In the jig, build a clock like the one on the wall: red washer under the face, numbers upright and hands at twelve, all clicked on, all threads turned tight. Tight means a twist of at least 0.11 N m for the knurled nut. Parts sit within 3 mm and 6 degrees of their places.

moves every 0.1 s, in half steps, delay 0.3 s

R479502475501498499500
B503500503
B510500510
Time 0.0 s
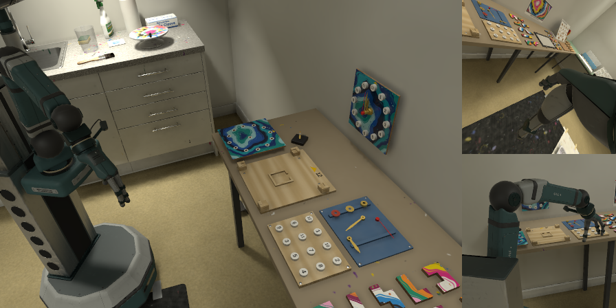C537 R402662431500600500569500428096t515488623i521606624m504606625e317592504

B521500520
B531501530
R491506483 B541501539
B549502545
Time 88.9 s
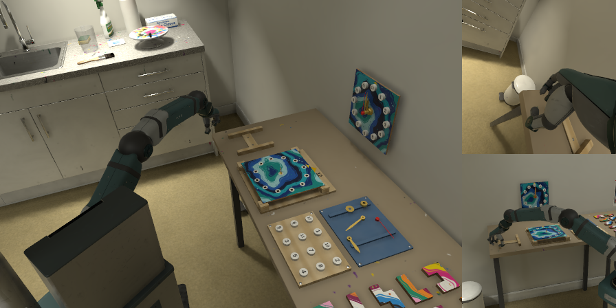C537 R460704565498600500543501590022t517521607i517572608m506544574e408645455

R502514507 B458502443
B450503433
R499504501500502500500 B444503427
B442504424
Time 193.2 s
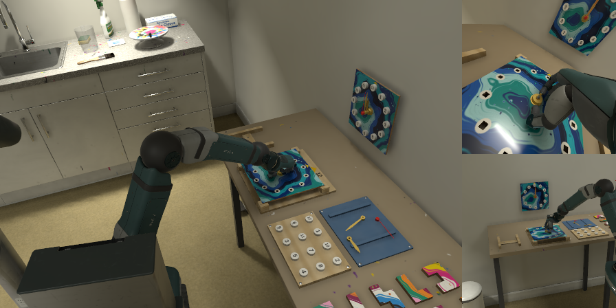C537 R527710491492596526592497538017t517524607i517569607m506544574e443616407

R494498500484478491500
R494500500484476491500
R496500502484476491500
R496498502484476491500
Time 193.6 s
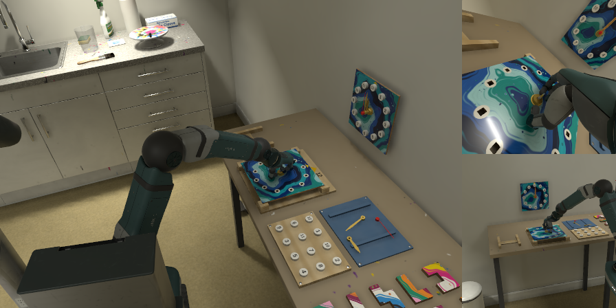C537 R527709491496599513584497554017t517524607i517569607m506544574e444617408

R494498500484476491500
R494498500490482493500
R494500500494492497500
hold
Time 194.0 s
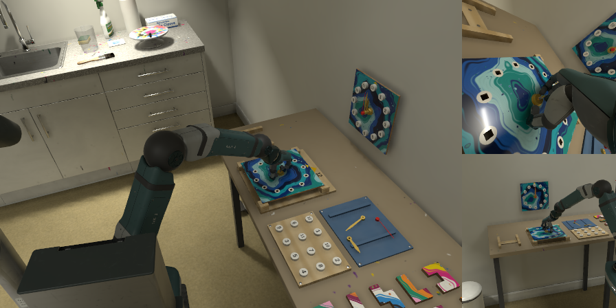C537 R527709490502600500572499569017t517524607i517569607m506544574e444617410

hold
R496500499t500504500i500495500
hold
Rt500504500
Rt500503500i500495500
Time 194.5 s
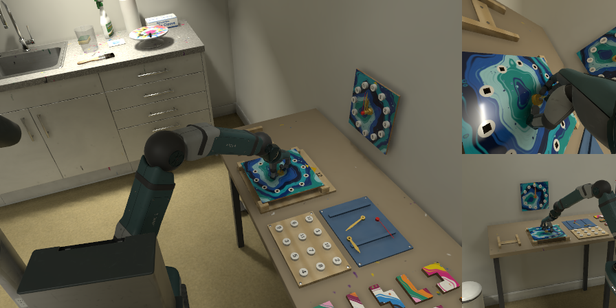C537 R527709490504600496568500573017t517524607i517569607m506544574e445618410

Ri500501500
R496500499t500502500i500501500
Rt501503500
hold
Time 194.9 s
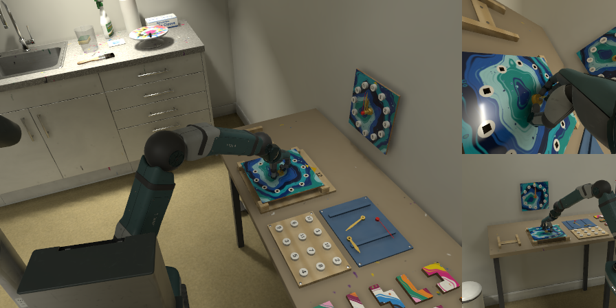C537 R527709490504600496568500573011t517528607i517565608m506544574e445618410

Rt500503500
hold
Rt500505497i501493497m500500499
Rt502513493i503485493m500500497
Rt503519489i504481489
Rm500500497
Rt502519489i503481489m500500497
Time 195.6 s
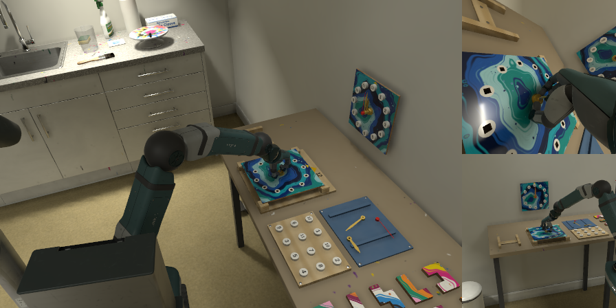C537 R527709490504600496568500573006t517533606i518565607m506544574e445618410

Ri504481489m500500497
Rm500500497
Rm500500497
R496500499503506503500
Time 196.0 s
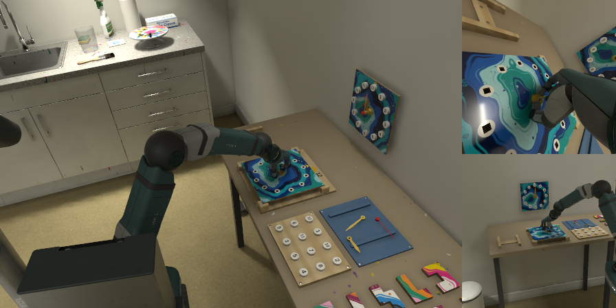C537 R527709490504600496568500573005t519534606i519564608m506544570e445618410

R497500497506512505500m500500497
R497500497506514505500
R497500497509514505500
R497500497509514505500m500501498
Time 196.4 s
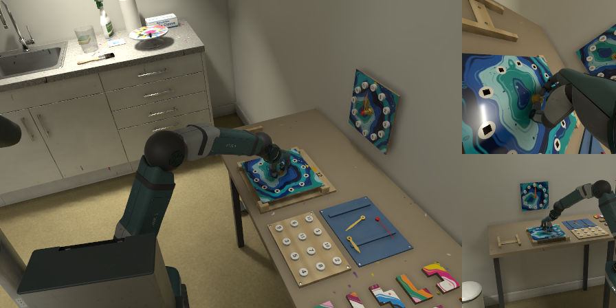C537 R527709491502600497570500571005t517533606i518564608m506544566e445618410

R497500497507514507500
R498500496507514507500
R498502496509514505500
R497502494509516505500
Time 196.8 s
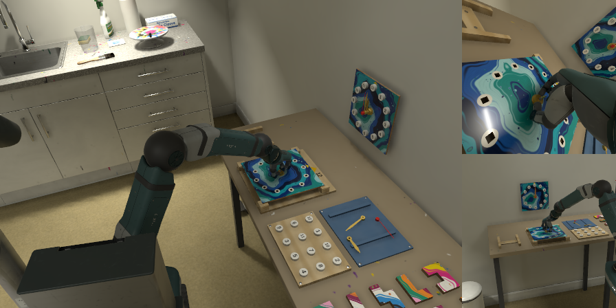C537 R527709491498600503577500564006t516533606i518564608m506544564e445618410

R497502494509516505500
R498502496509514505500
R500502494509514505500
R498502493509516505500t508519488
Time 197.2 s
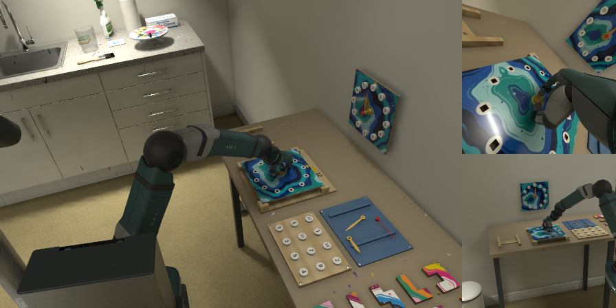C537 R527709491494599510583500556006t514533606i518564608m506545563e444617409

R498502493509516505500
R498502493509514505500
R497502494510514504500
R497502494510516504500
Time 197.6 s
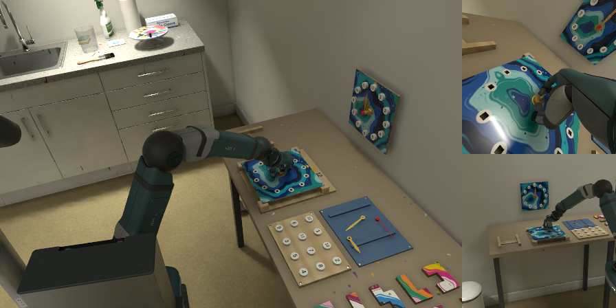C537 R527709491492598517588500547006t513533606i518564608m506545563e444617409

R497502494512516505500
R497502494510514504500
R497502494510514504500
R497502494510514504500
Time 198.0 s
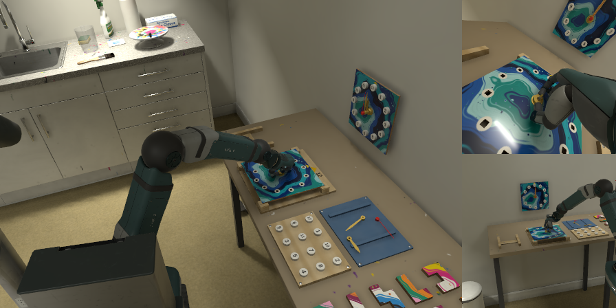C537 R527709491490596525592500538007t514533606i518564608m506545563e444616408

R497502494511514502500
R497502494511514502500
R498502496510512504500
R498500496507508501500
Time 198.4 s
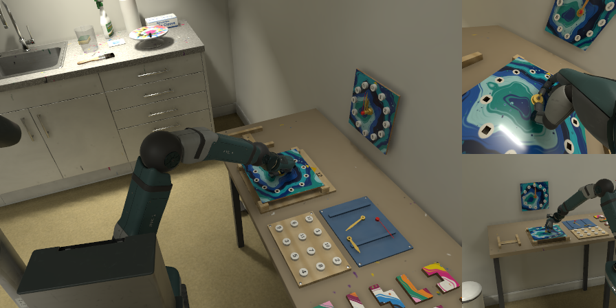C537 R526710491490594533596500529006t514533606i518564608m506545563e443616407

Rt508519489
hold
hold
hold
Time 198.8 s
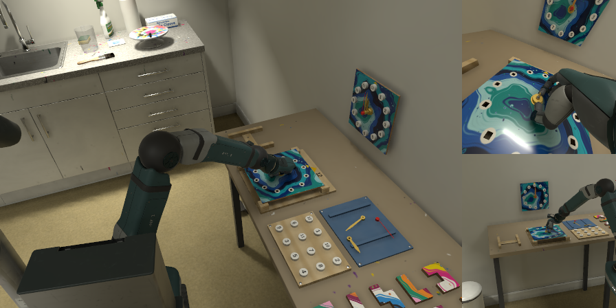C537 R526710491491591539597500523006t514533606i518564608m506545563e443616407

Rt506515492i502485492
Rt502505498i500495498
Rt500499500i500501500
Rt499497500i500503500
Rt499494500i500506500
Rt501491502i500506500m500499505
Rt502493501i500503500m500500506
Rm500500506
R496502499t502498499i499500500m500500506
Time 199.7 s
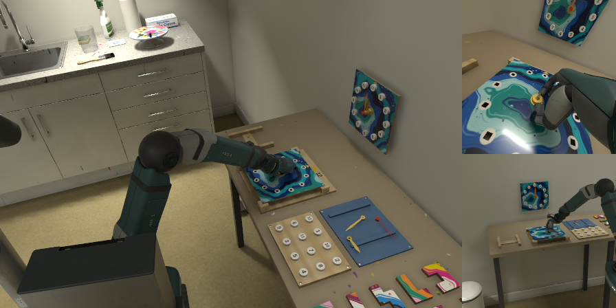C537 R527710491491591540597500523010t514531606i518567608m506545563e443616407

Rm500499505
Rt501500500
Rm500500502
hold
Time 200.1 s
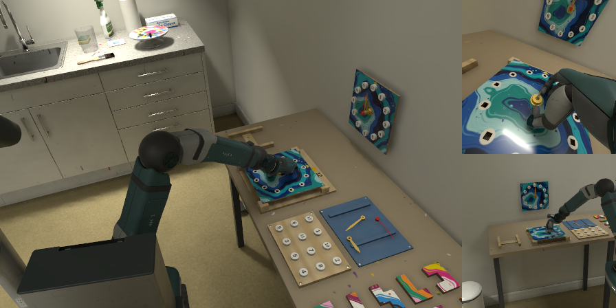C537 R527710491491591540597500523018t516524607i517570608m506544570e443616407

hold
R497498500496494499500
R497498500491488495500
R497500500486482492500
R497498500484478491500
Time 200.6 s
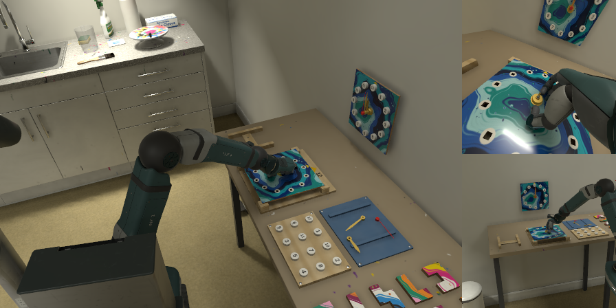C537 R527710491491592539597500523018t517524607i517570608m506544574e443616407

R496498502483478489500
R496498502483478489500
R496498502483476489500
R494500500481476491500
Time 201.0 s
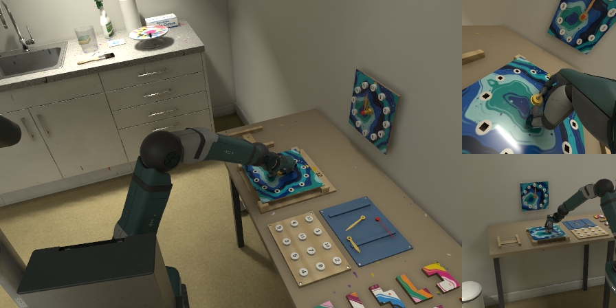C537 R527710491492596528593497537018t517524607i517570608m506544574e443616407

R496500502484476491500
R496500502484478491500
R494498500484476491500
R494498500484476491500
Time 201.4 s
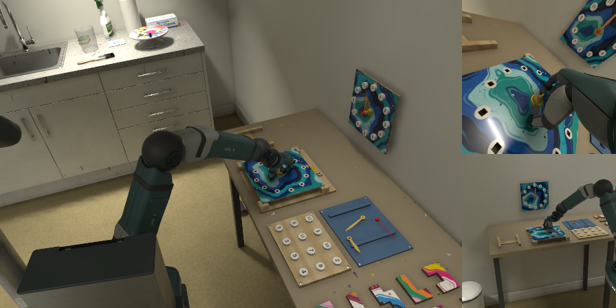C537 R527710490495599514585497553018t517524607i517570608m506544574e444617408

R496500502484478491500
R496500502486480492500
R494498500491488495500
hold
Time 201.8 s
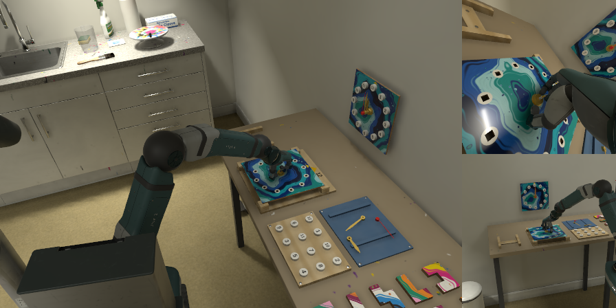C537 R527710490501600501574498568018t517524607i517570608m506544574e444617409

R496500499
hold
R496500499500500500500t500505500i500495500
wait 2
Ri500495500
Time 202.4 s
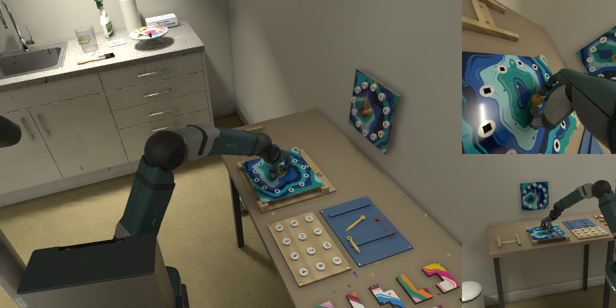C537 R527709490504600496568500573018t517524607i517570608m506544574e445618410

Rt500501500i500500499
Rt500501500
Rt500503500
Rt500503500
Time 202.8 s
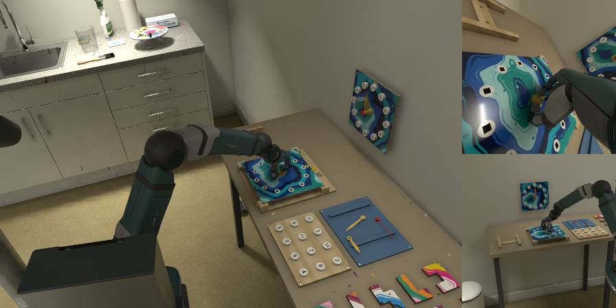C537 R527709490504600496568500573011t517529607i517566608m506544574e445618410

Rt500503500i500500501
Rt500503500
hold
Rt501501498i501496498
Rt501509494i502489494m500500497
Rt502516490i503483490
Rt502518490i503482491m500500497
Ri504482491m500500497
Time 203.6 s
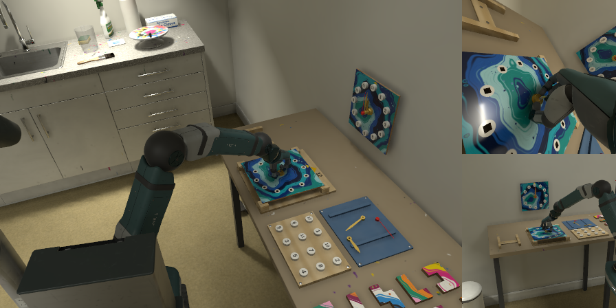C537 R527709490504600496568500573007t517533607i518566608m506544574e445618410

Rt502519489m500500497
Ri502481489m500500497
Rm500500497
hold
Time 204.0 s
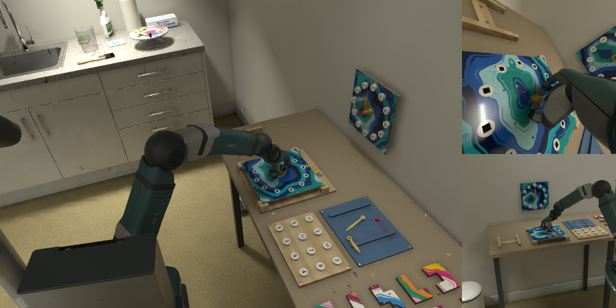C537 R527709490504600496568500573006t519533606i519564607m506544570e445618410

R496500499503506503500m500500497
R496500499506510505500
R496500499506514505500m500500497
R496502499507514507500
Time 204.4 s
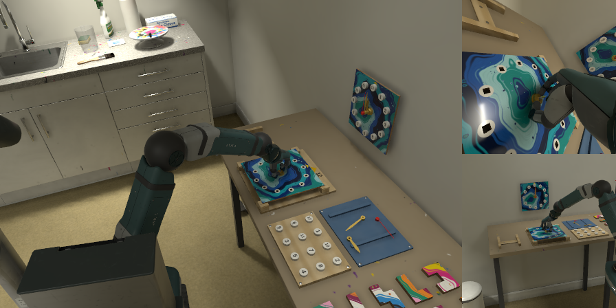C537 R527709490504600496568500573006t518533606i519564608m506544567e445618410

R496502499509514505500
R497502497509514505500t503519488m500501499
R497502497507514507500
R497502497507514507500
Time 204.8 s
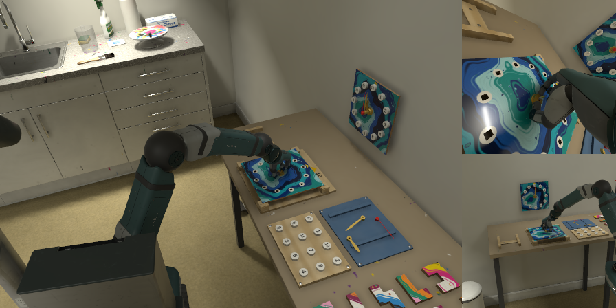C537 R527709490499600501574500567005t517533607i519564608m506544564e445618410

R497502497509514505500
R497502497509514505500
R498502496509514505500
R497502494509514505500
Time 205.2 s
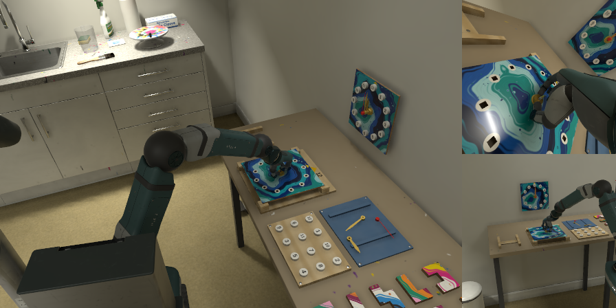C537 R527709491495600507581500559006t516533606i520564608m506545563e445617409

R497502494509516505500
R497502494509516505500
R497502494509514505500t508520488
R498502493509514505500
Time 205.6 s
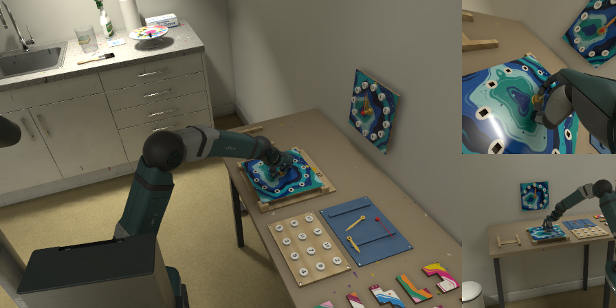C537 R527709491493599514586499551006t514533606i520564608m506545563e444617409

R498502493512516505500
R498504493512516505500
R498504493512516505500
R498504493510514504500
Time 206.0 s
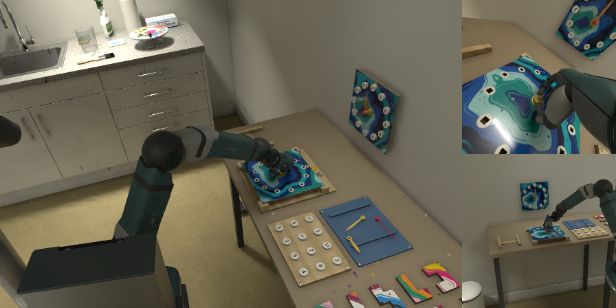C537 R526709491491597521591500542006t513533606i520564608m506545563e444617408

R500504492510514504500
R498504493512514505500
R498504493512514505500t510520488
R497504492512514505500
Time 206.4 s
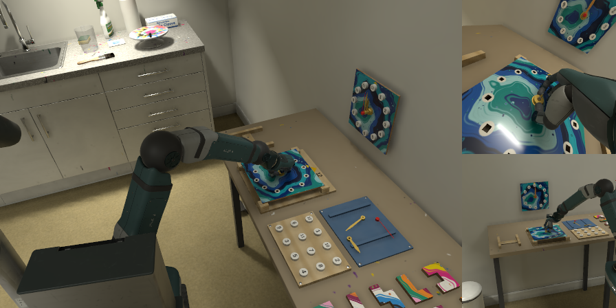C537 R526709491490595530594499533006t513533606i520564608m506545563e443616408

hold
R500504492
hold
hold
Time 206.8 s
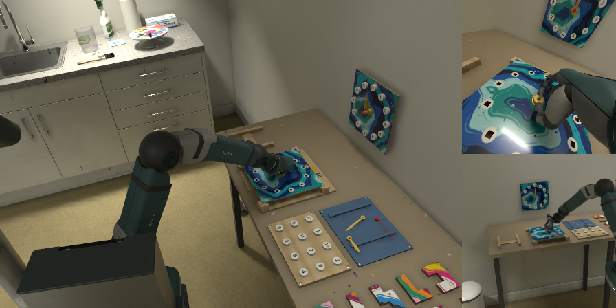C537 R526709491491592538597500524006t513534606i521565608m506545563e443616407

R496502499500500500500
Rt511520488
hold
hold
Rt508513493i500486492
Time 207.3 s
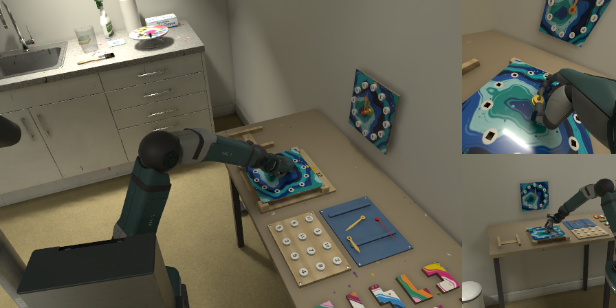C537 R526709491491592539597500524006t513534606i520565608m506545563e443616407

Rt501502499i500497499
Rt499498500i500502500
Rt499496500i501504500
Rt500492501i500506500m500500502
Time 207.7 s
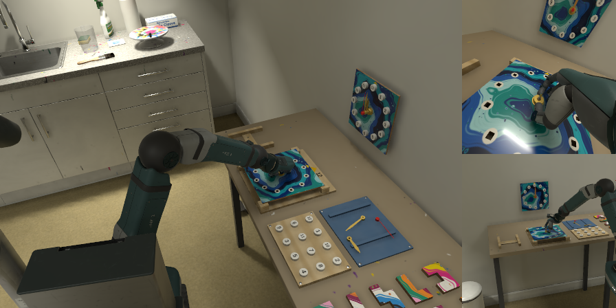C537 R526709492491592539597499524006t514533606i520565608m506545563e442616407

Rt502492502i499506500m500499506
R497498497t503492502i497502500m500498507
Rt504494500m500499507
Rm500500506
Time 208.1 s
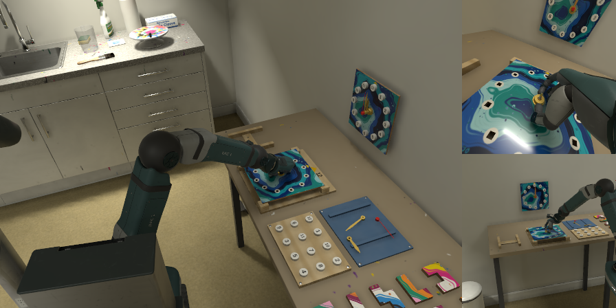C537 R526709492491592539597500524011t513530606i520568608m506545563e443616407

Rt501500499i499499499
hold
Rt500502500m500500501
Rm500500501
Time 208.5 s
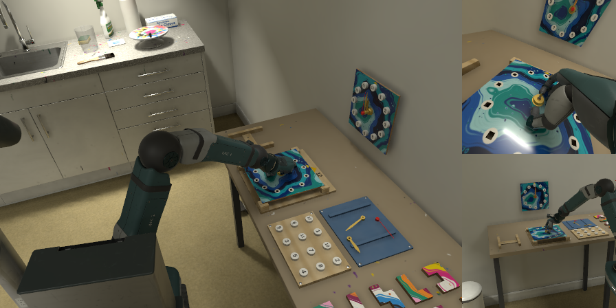C537 R526709491491592539597500524020t517522607i518571608m506543571e442616407

R497496497t500500499i500501500
R498484496t500499500
R500476494496496499500t500499500
R498478496490490496500
R499482499486484495500
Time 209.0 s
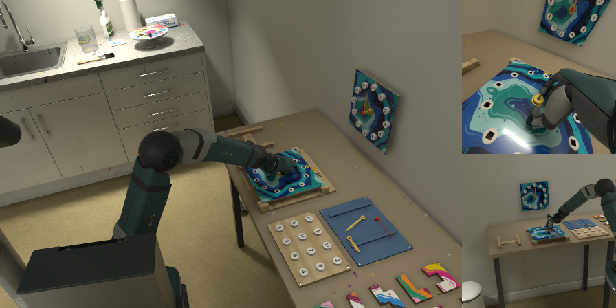C537 R526709491491592539597500524018t517524606i517570607m506543574e442616407

R497480500481478491500
R496478502478474491500
R496478502480476492500
R497482500484480493500
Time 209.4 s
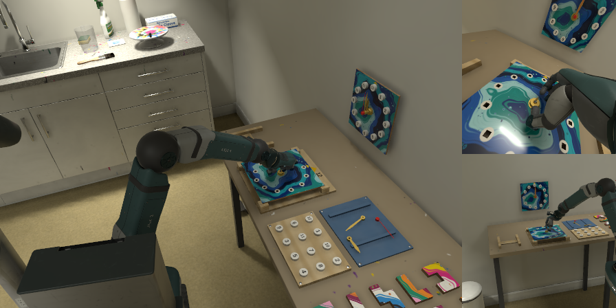C537 R527705490490594532595499530019t517523606i517571607m506543574e442615406

R496486496487484493500
R498490485490488496500
R502494469493496496500
R508494447494500497500
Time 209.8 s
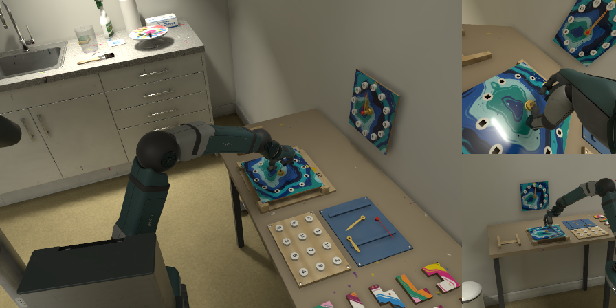C537 R527701490492598517588499547019t517523606i517571607m506543574e441615406

R512494423494504497500
R517496406496508496500
R519496395496510496500
R520496390493510496500
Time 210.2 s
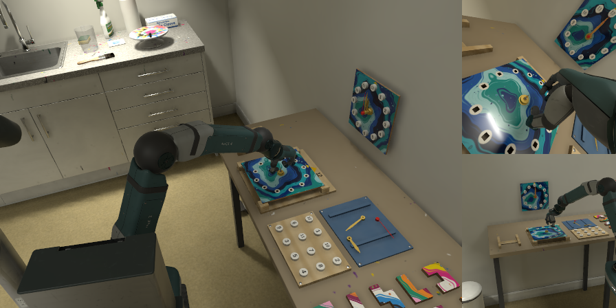C537 R528699484494599510586500551019t517523606i517571607m506543574e440614403

R523496387491510497500
R523498387493510499500
R524498389494510497500
R522496397494510497500
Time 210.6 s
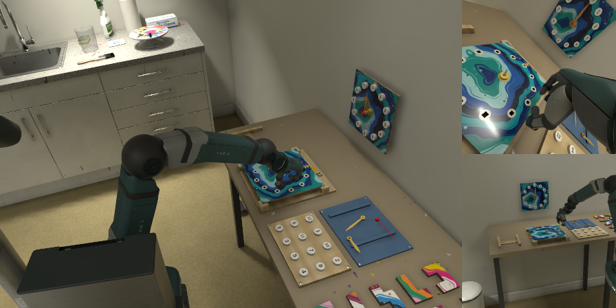C537 R532698464497600507589499545019t517523606i517571607m506543574e436610395

R518498416496508499500
R513498439497504500500
R507500463
R505500477500500500500
